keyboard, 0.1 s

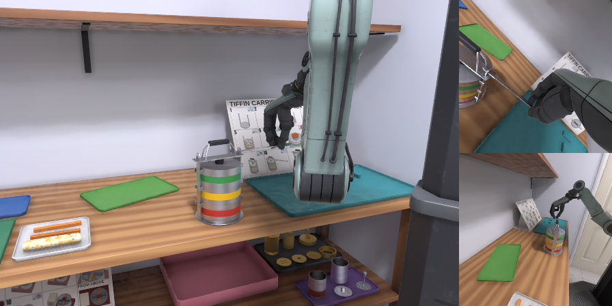R 144 249 1037, 2 100 5, -56 -3 83, 4, tips 19 45 149, 31 68 150, 8 68 150, -13 45 71. Base. Camera 433, 0 26 97, 100 -1 0

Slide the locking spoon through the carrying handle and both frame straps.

> a11 s7 x4
